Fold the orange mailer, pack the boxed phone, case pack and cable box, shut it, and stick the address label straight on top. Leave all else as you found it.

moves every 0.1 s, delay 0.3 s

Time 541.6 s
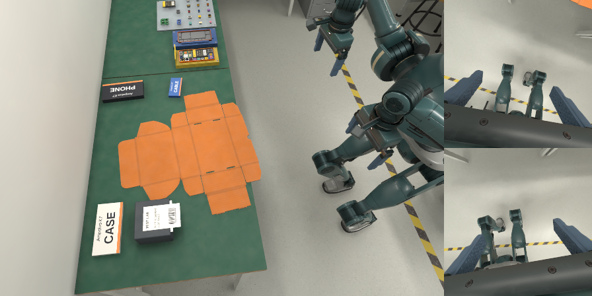C559 R585663429499600500473500596110e617625494 L596668348499600500473500596110e651627297

hold
R500498500 L500498500
R500494500e500494500 L500494500e500494500
R500489500e500488500 L500488500e500488500
R500483500e500483500 L500483500e500482500
R500478500e500480500 L500479500e500480500
R500474500e500478499 L500474500e500478501
R500477500e500478499 L500476500e500479501
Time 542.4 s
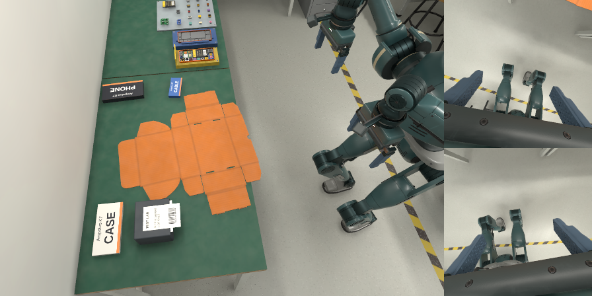C559 R585660429499600500473500596110e617622494 L596664348499600500473500596110e651624297

R500480500e500479500 L500479501e500479500
R500479500e500479500 L500479500e500479500
R500479500e500479500 L500480500e500479500
R500480500e500479500 L500480500e500479500
R500480500e500479500 L500480500e500479500
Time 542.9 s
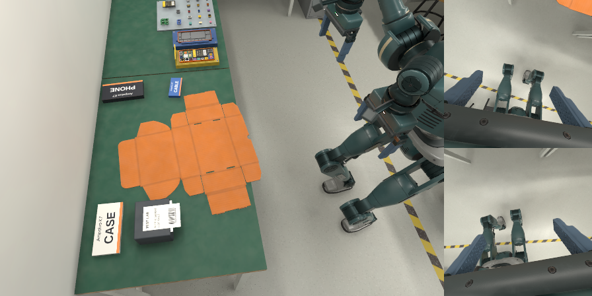C559 R585647428499600500473500596110e617611494 L596652348499600500473500596110e651613297

R500479500e500479500 L500479500e500479500
R500479500e500479500 L500479500e500479500
R500479500e500479500 L500479500e500479500
R500479500e500479500 L500479500e500479500
R500479500e500479500 L500479500e500479500
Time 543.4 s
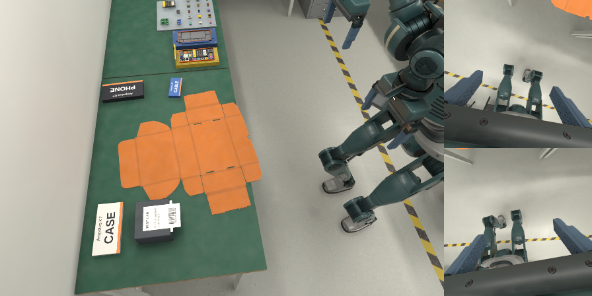C559 R585635428499600500473500596110e618599494 L596640348499600500473500596110e651601298

R500479500e500479500 L500480500e500479500
R500479500e500479500 L500479500e500479500
R500480500e500480500 L500479500e500480500
R500483500e500481501 L500482500e500481499
R500488500e499483502 L500488500e500483498
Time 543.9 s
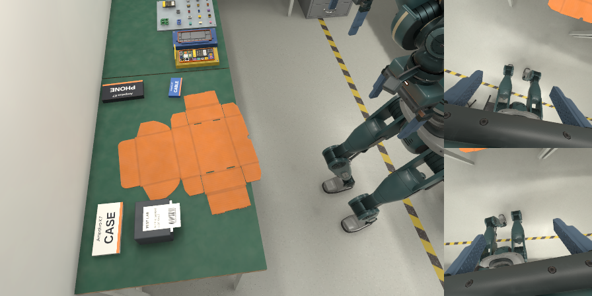C559 R585624428499600500473500596110e618588494 L596629348499600500473500596110e651590298

R500494500e499490501 L500495500e500490498
hold
hold
hold
hold
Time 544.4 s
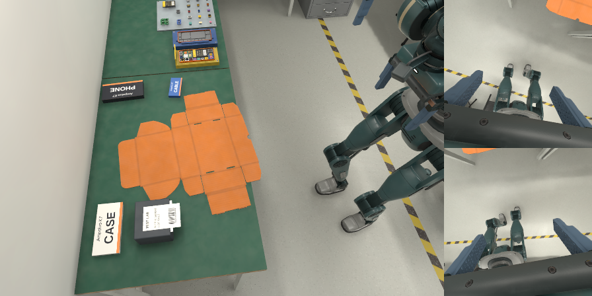C559 R585617428499600500473500596110e617579494 L596622348499600500473500596110e651581297

R500499500 L500499500
B503499500
B510495499
B520490499
B530485498
B538480498
B545476497
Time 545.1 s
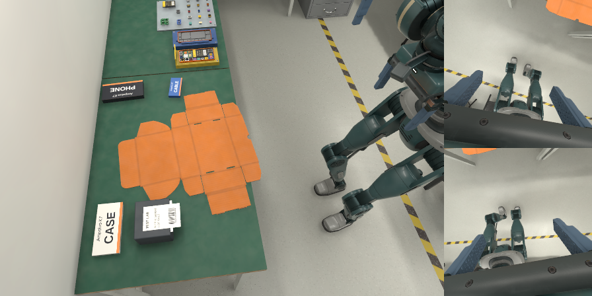C559 R583617429499600500473500596110e616579494 L595622348499600500473500596110e649581297

B551474497
B556472496
B559471496
B559470496
B558470496
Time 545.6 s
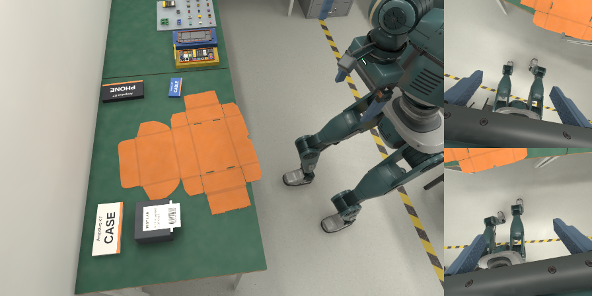C559 R560617435499600500474500597110e593579500 L571622354499600500474500596110e624581303

B556471496
B551474497
B545477498
B538481498
B530485498
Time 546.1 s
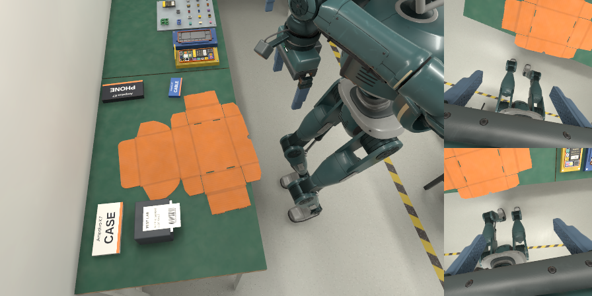C559 R525617444499600500476500597110e559579508 L534622363499600500475500597110e588581311

B521490498
B511494499
hold
hold
hold
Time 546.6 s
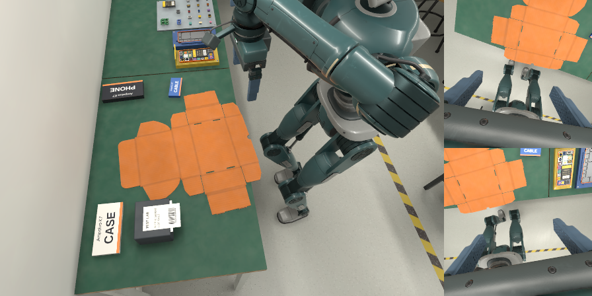C559 R503617449500600500477500597110e539579514 L513622368500600500476500597110e566581316

hold
hold
hold
hold
R495511498500500500460 L497511496500500500460
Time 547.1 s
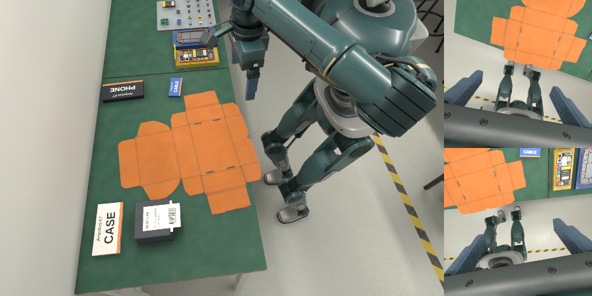C559 R503617449499600500477500597110e538579514 L512622368499600500476500597110e565581316

R489523497500500500460 L493522493500500500460
R486527496500500500460 L490527491500500500460
R486526496500500500460 L491526491500500500460
R488526496500500500460e491505497 L492525491500500500460
R488527496500500500460e492505496 L492525492500500500460
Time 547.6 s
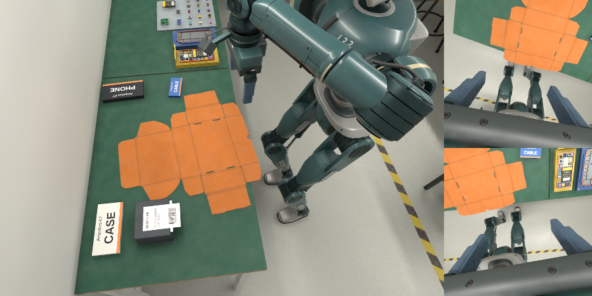C559 R501622449499600500477500597097e536580514 L511627367499600500476500597097e564583314

R487527496500500500460e491506496 L491525492500500500460e497509496
R487526496500500500460e490507496 L491526491500500500460e497509496
R487525496500500500460e489507496 L492525491500500500460e496510495
R487526496500500500460e489507496 L492526491500500500460e495511495
R487527496499500500465e489508495 L492526492500500500466
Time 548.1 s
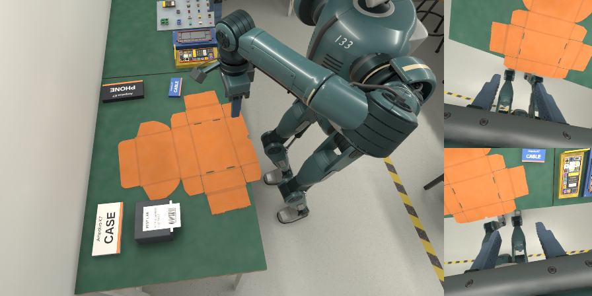C559 R494637447500600500477500597052e531584512 L506641362499600500476500597052e561589311

R487526496e487513497 L492525492
R487526497e485518497 L491525491
R487526496e486516496 L491525491
R488526496e488512494 L492526491
R488526496e489509492 L492525492
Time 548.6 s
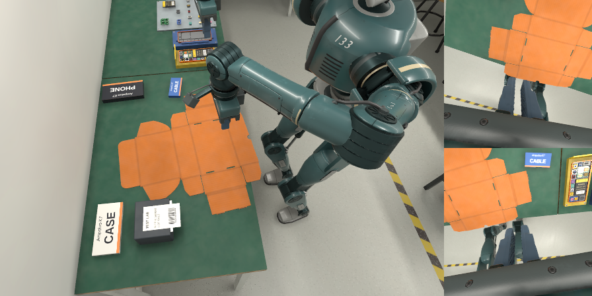C559 R487651445500600500476500597007e524589509 L501655358500600500476500597007e559595309

R487526496 L491525492
R487526496500499500500 L491525492
R487526496 L492526491
R487526496 L491525491
R487526496e489520495 L492525491
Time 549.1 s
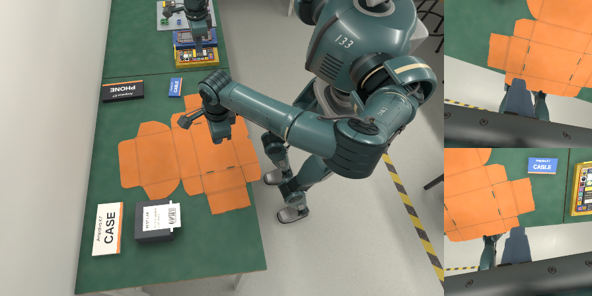C559 R480666443500600500477500597000e517596506 L496669353500600500476500597000e556601308

R488526496 L492525492
R487526496 L491526492
R487526496 L491525492
R487527496 L492526491e493511503
R487526496 L492525491
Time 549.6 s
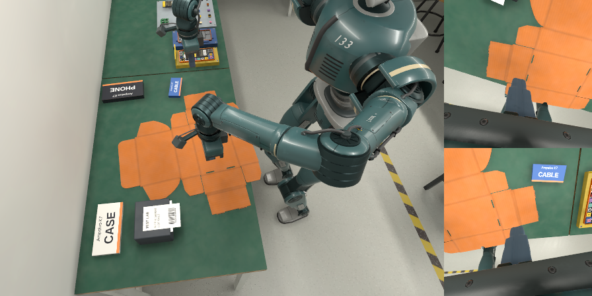C559 R473680441500600500476500597000e511605501 L492683348500600500476500597000e552609307

R487526496 L491525492
R487526496 L491525491
R487527496 L492526491
R487527496 L492526492
R488526496 L492526493
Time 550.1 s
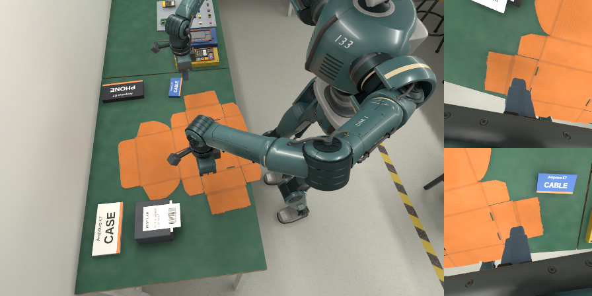C559 R465694439500600500476500597000e506613495 L487696343500600500476500597000e549616309

R489526496 L493526493
R490527496 L494527494
R491528497e497515487 L495527495
R493529498 L496527496
R494529499 L497527496
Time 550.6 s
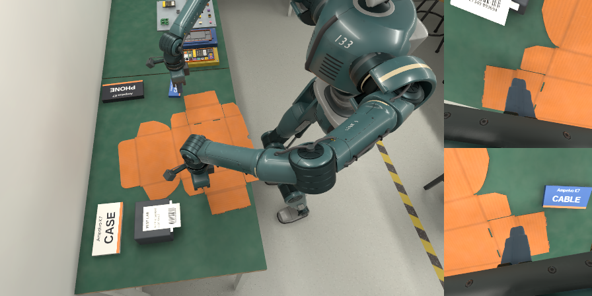C559 R459709437500600500476500597000e502622488 L482711339500600500476500597000e545626311

R496529499 L498528498
R497528498 L499527499
R498524499 L499522499e495511508
R499519500 L499516500
R500515500 L500512500
